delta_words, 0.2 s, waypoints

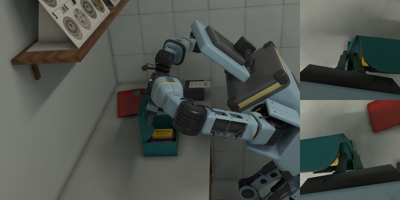R -68 853 1572, -31 95 2, 3 -1 100, 20. L -98 854 1349, -31 95 7, 24 1 97, 20. Base. Camera 1862, -6 48 87, 99 11 0

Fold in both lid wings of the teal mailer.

R up 30 away 10 tipaway 0 close 1 L up 30 near 10 tipaway 0 close 1 B500500500
